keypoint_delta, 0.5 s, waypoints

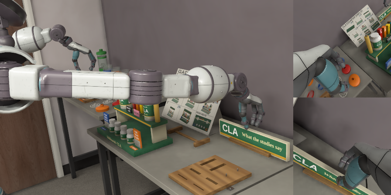R 403 627 1499, 0 100 0, 85 0 52, 30, tips 21 33 153, 34 83 154, 9 84 154. L -406 413 2054, 0 100 0, -96 0 -30, 48, tips 22 -23 153, 34 -92 155, 9 -92 154. Base. Camera 744, -3 29 96, 99 10 0

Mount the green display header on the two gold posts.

R500538501496499497504499502t500500500i500500501m500500500 L500500500496500499504500501t500500500i499500500m500499500 B500500500
